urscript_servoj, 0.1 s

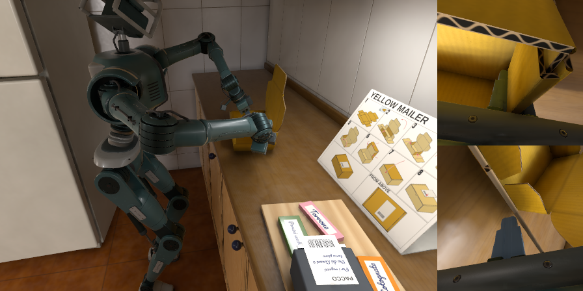R joints 91 58 -102 93 -51 46 -143, 529 -189 72, 22 70 -68, 28 62 73, 0. L joints 106 30 -122 108 -117 58 -91, 524 119 28, 50 0 -87, 0 100 -1, 9. Torso joints 402. Base. Camera 368 -1049 552, 0 87 -49, 100 -1 -2
servoj([1.5895, 1.0188, -1.7777, 1.6152, -0.8845, 0.8106, -2.5015]) # right
rq_move(255) # right
servoj([1.8519, 0.5315, -2.1231, 1.8808, -2.0336, 1.0185, -1.5954]) # left
rq_move(235) # left
set_torso([0.402])
set_base([0.000, 0.000, 0.0000])

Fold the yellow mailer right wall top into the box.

servoj([1.6795, 0.9540, -1.8078, 1.6680, -1.0364, 0.8258, -2.4509]) # right
servoj([1.8505, 0.5294, -2.1261, 1.8814, -2.0449, 1.0208, -1.5876]) # left
rq_move(246) # left
set_base([0.000, 0.000, 0.0002])
